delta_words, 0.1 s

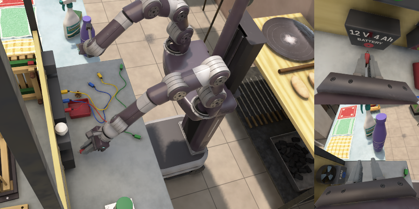R -191 1122 1056, -34 70 63, 89 2 46, 27. L -134 1261 588, -62 75 -21, -31 0 95, 13. Base. Camera 1324, 12 82 56, 99 -14 0

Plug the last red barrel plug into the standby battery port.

R right 0 L down 1 tipaway 0 close 13 B500500500
